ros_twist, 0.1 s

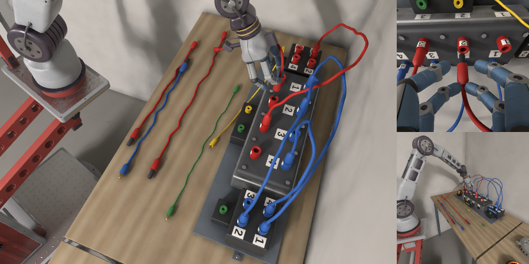R 600 -616 216, 16 -52 -84, 95 30 0, 33, tips 18 -25 147, 18 24 147, -18 10 144, -18 -10 144. Base. Camera 30 -827 852, 41 34 -85, 64 -77 1

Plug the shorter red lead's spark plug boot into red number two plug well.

twist: {linear: {x: 0.000, y: 0.000, z: 0.000}, angular: {x: 0.00, y: 0.00, z: 0.00}}
gripper: {position: 0.033}
thumb: {thumb_x: 0.000, thumb_y: 0.000, thumb_z: 0.000}
index: {index_x: 0.000, index_y: 0.000, index_z: 0.000}
middle: {middle_x: 0.000, middle_y: 0.000, middle_z: 0.000}
ring: {ring_x: 0.000, ring_y: 0.000, ring_z: 0.000}
cmd_vel: {linear: {x: 0.000, y: 0.000}, angular: {z: 0.00}}
